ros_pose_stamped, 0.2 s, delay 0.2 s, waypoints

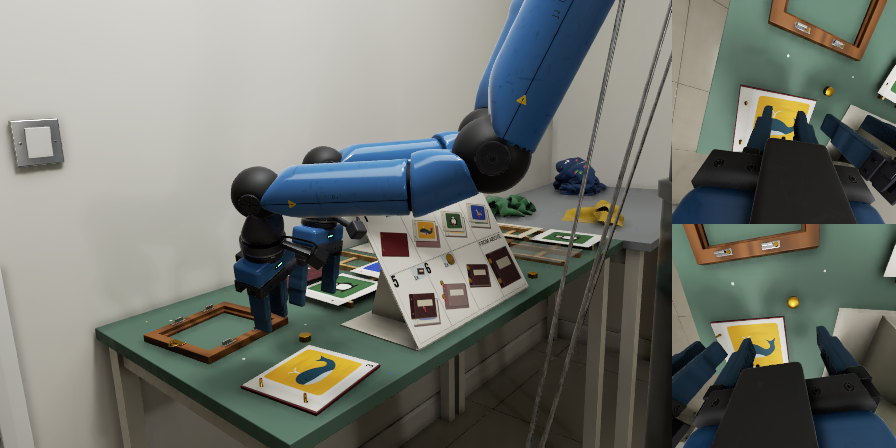R 519 26 106, 13 5 -99, -35 -93 -10, 89. L 563 139 105, 9 -30 -95, -34 -90 26, 33. Base. Camera 278 936 433, 20 -96 -21, -98 -20 -5
right_pose: {position: {x: 0.5192, y: 0.0261, z: 0.1063}, orientation: {x: -0.981, y: 0.180, z: -0.059, w: 0.038}}
right_gripper: {position: 0.0890}
left_pose: {position: {x: 0.5626, y: 0.1393, z: 0.1049}, orientation: {x: 0.973, y: -0.166, z: 0.069, w: 0.143}}
left_gripper: {position: 0.0328}
base: {forward: 0.0000, left: 0.0000, turn_left: 0.000}

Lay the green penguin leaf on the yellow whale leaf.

right_pose: {position: {x: 0.5643, y: -0.0464, z: 0.1463}, orientation: {x: -0.986, y: 0.144, z: 0.061, w: 0.058}}
left_pose: {position: {x: 0.5960, y: 0.0746, z: 0.1449}, orientation: {x: 0.977, y: -0.152, z: 0.054, w: 0.139}}
base: {forward: -0.0002, left: -0.0003, turn_left: 0.000}
